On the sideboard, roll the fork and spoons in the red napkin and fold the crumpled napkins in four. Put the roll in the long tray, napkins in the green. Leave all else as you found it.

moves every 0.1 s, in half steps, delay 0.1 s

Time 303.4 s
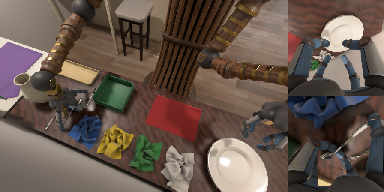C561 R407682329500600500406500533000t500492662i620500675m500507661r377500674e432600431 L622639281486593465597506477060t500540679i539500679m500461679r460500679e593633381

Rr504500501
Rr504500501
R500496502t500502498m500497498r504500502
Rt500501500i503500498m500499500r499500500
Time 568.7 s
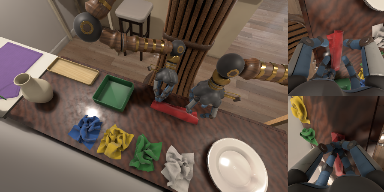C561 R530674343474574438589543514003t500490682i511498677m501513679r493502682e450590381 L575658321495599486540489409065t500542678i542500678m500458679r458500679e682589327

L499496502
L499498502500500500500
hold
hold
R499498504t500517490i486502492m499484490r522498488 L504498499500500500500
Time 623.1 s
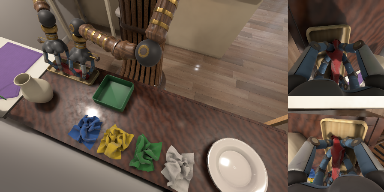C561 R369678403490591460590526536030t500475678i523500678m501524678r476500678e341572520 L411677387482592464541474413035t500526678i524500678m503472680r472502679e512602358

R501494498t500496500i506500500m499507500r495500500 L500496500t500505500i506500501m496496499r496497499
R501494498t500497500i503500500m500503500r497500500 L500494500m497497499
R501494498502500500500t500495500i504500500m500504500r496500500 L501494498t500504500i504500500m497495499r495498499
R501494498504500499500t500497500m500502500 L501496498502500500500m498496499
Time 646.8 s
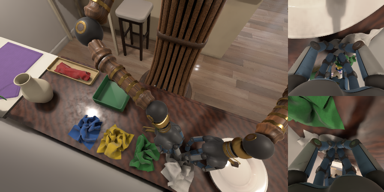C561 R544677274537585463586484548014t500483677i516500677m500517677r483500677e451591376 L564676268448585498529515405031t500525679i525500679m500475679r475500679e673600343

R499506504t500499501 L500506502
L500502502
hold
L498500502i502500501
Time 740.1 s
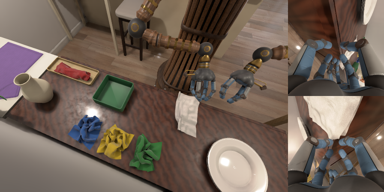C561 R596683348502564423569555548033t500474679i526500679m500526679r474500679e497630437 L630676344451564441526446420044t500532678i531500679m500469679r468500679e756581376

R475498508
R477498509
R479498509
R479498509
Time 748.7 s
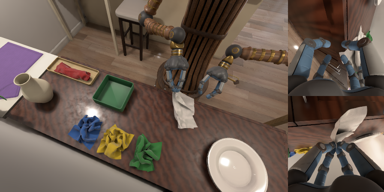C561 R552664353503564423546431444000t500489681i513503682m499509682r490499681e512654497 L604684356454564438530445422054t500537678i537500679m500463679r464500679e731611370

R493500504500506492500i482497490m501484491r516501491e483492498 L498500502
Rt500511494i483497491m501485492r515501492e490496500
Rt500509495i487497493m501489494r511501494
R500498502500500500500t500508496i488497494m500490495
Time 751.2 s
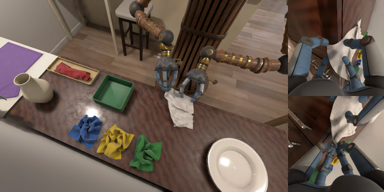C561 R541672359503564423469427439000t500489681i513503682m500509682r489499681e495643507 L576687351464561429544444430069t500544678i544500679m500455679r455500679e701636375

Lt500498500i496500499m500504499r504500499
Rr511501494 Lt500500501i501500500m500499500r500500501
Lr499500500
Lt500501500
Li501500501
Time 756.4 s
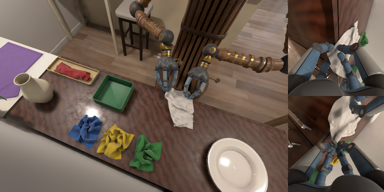C561 R541672359503564423469427439001t500489681i513503682m500509682r489499681e495643507 L578683352464561429544444430017t500517679i518500679m500481679r480500679e703634375

Lt500494500i494500500m500505500r505500500
Lt500494500i493500499m500505500r505500500
Lt500493499i492501499m500506500r505500500
Lt500492499i496501498m500506500r506500500
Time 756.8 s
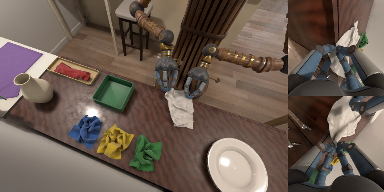C561 R541672359503564423469427439001t500489681i513503682m500509682r489499681e495643507 L578683352464561429544444430006t500512680i514499681m500487679r486500679e703634375

Lt500492499m500508499r507500499
Lt500497498m500510500r509500500
Lt500498497m499511498r511499499
Lt500495497i493503497m499510497r512499498
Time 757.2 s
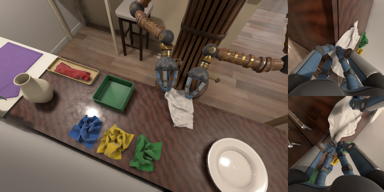C561 R541672359503564423469427439001t500489681i513503682m500509682r489499681e495643507 L578683352464561429544444430001t500509682i515497682m501489683r487501682e703634375

Lt500488496i489502495m499512493r512499492
Lt500485494i484501492m498515490r517498488
Lt500484493i481501490m498519489r519498487
hold
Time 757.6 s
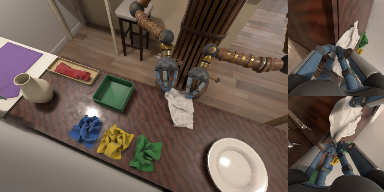C561 R541672359503564423469427439001t500489681i513503682m500509682r489499681e495643507 L578683352464561429544444430000t500509682i515498682m502490683r488501683e703634375

hold
Lt500486493
Lr519500488
hold
Lm498521489
hold
R502498502500502500500
R502498502500504498500 L500498500
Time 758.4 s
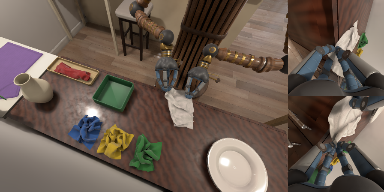C561 R541672359503564423469427439001t500489681i513503682m500509682r489499681e495643507 L578683352464560429544443430000t500507682i515496682m502489684r488500682e703634375

R500496500501504496500e501502494 L502494500502498502500
R500492500502508491500e489494488 L505484495506498501500
R500488502504512489500e486494485 L507476492506500501500
R502484502503518485500e506506488 L506470490508500500500
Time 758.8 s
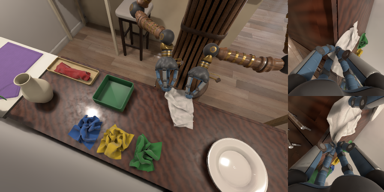C561 R541671359503564423463429440001t500489681i513503682m500509682r489499681e495643506 L578682352465562430544445429000t500507682i515496682m502489684r488499682e704634374

R502482502504520481500e527520492 L508470490510500500500t500487493i483504491m498519490r517501490
R502482500503520479500e535524492 L510468490511500502500t500490495i487504493m498515493r514501493
R502480498504520481500e518516482 L510466488509500502500t500491496i488504494m498514494r512501494
R501472487508514488500e496504456 L507464484508500500500
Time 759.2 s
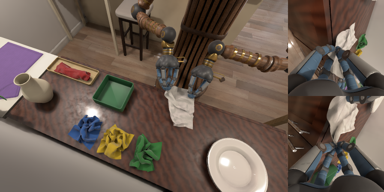C561 R541668359501566425448436443001t500489681i513503682m500509682r489499681e499646504 L580676350464566434545450426000t500507682i515496682m502489684r488499682e706631373

R505462476509506494500e498504435 L507462478510500500500
R506458472509504496500e511512430 L510458469512502499500r513501493
R506458472511504495500e515512429 L511456465510502500500t500490495
R506458472511502495500e514508425 L511456465510502500500
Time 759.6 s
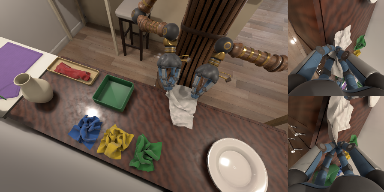C561 R541660354501571429437445445001t500489681i513503682m500509682r489499681e500648492 L581667344464572441544457421000t500508683i515497682m502489684r487500682e709627370

R506458472509502496500e506500425 L509456465510504500500
R506460472509502496500 L509454465510504500500
R506460470509502496500 L509454465510502500500
R506458470509504494500 L509456465510502500500
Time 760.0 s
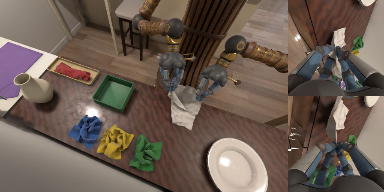C561 R543652348503577436434453441001t500489681i513503682m500509682r489499681e501647475 L583657336463577447542463417000t500508683i515497682m502489684r487500682e712620365

R504458470509504496500 L509456465510502500500
R501462469509502496500 L509456465510502500500
R501462467507502496500 L509458465508504500500
R498464466505502497500e476458438 L506458464508504500500
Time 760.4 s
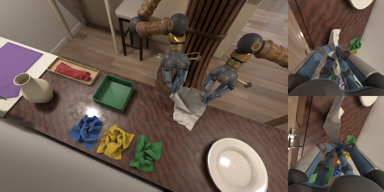C561 R543643341504582443431461439001t500489681i513503682m500509682r489499681e497641458 L585648328463581454541470414000t500508683i515497682m502489684r487500682e713613360

R496466464503500497500 L506458462510502498500
R494468462503500497500 L500462461508502498500
R494468462505502497500 L497464460506500499500
R494470462505502497500 L497464458506500501500
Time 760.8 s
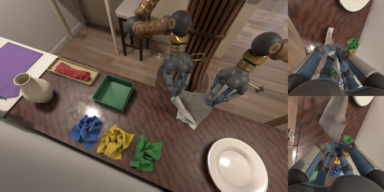C561 R543636332506584446430465438001t500489681i513503682m500509682r489499681e493632445 L586639320463584461538476411000t500508683i515497682m502489684r487500682e713606355

R494470462503502497500 L495464458506500501500
R494470462503500497500 L495466458506500499500
R492470463503500497500e492456455 L494466456504502499500
R492468463503502497500 L492468457504502499500
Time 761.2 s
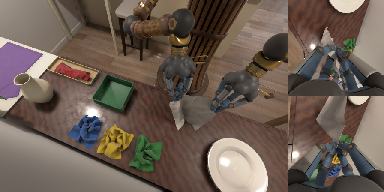C561 R542630324507586450428469438001t500489681i513503682m500509682r489499681e492624435 L585633311463586465539480410000t500508683i515497682m502489684r487500682e710599350

R494468462503502497500 L494466456506500499500
R494470462503502497500 L495466458506500499500
R494470462504502499500 L494466456506500501500
R494468462504502499500 L494466456506500501500
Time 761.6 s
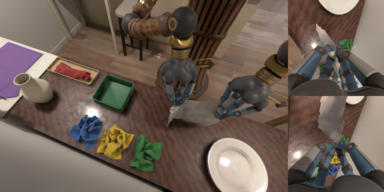C561 R540623314509588453427474437001t500489681i513503682m500509682r489499681e491615425 L584625300464588470537484409000t500508683i515497682m502489684r487500682e706592346

R494470462503500497500 L494466456504500499500
R493474467503500497500 L493468461504500499500
R493474471503502497500e503460469 L494470464504500499500
R495478477 L495474468504500499500
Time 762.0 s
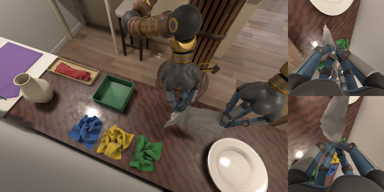C561 R538617306510590457426478437001t500489681i513503682m500509682r489499681e492607417 L582618290464590475537489408000t500508683i515497682m502489684r487500682e701586342

R496480480502500500500 L496476474
R497484484502500500500 L498482480502500500500
R497488488 L499484486
R499492494 L498490492
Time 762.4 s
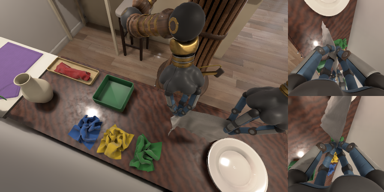C561 R537613300510591459425480436001t500489681i513503682m500509682r489499681e493600412 L581613283465591477537491407000t500508683i515497682m502489684r487500682e697581340

R500494498500502500500 L499494496500500500500
hold
hold
L500498502500500500500
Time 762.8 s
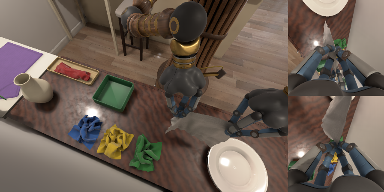C561 R537612299510591459425480437001t500489681i513503682m500509682r489499681e493599411 L581612281465591478537492407000t500508683i515497682m502489684r487500682e696580339

hold
hold
hold
R499498504 L499498504
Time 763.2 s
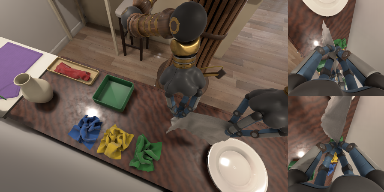C561 R537612299510591459425480437001t500489681i513503682m500509682r489499681e493599411 L581612281465591478537492407000t500508683i515497682m502489684r487500682e696580339

hold
R499498504502500498500 L499498504
hold
hold
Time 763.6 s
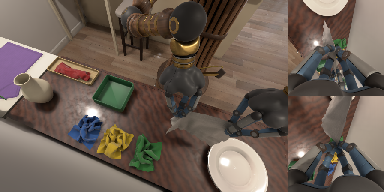C561 R537612299511591460425481437001t500489681i513503682m500509682r489499681e493599411 L581612282465591478537492407000t500508683i515497682m502489684r487500682e696580339

hold
hold
hold
hold
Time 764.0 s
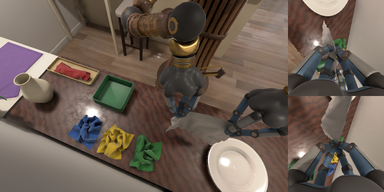C561 R537612299511591460425481437001t500489681i513503682m500509682r489499681e493599411 L581612282465591478537492407000t500508683i515497682m502489684r487500682e696580339

hold
hold
hold
hold
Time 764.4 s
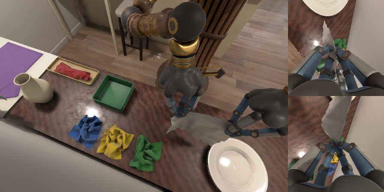C561 R537612299511591460425481437001t500489681i513503682m500509682r489499681e493599411 L581612282465591478537492407000t500508683i515497682m502489684r487500682e696580339

R498500502 L500500502
R497504505 L501504504
R495510505500504502500 L503510503500500498500
R495514507500506502500 L505514503
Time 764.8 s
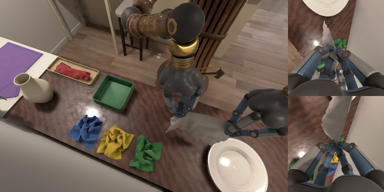C561 R537613299510591460424481437001t500489681i513503682m500509682r489499681e493600411 L581613282465591478537492407000t500508683i515497682m502489684r487500682e696580339

R496518509502508500500 L507518503499498496500
R492520510502508500500 L507520505
R492520512502508500500 L508520507497498497500
R495520513502508502500 L508520510497498497500
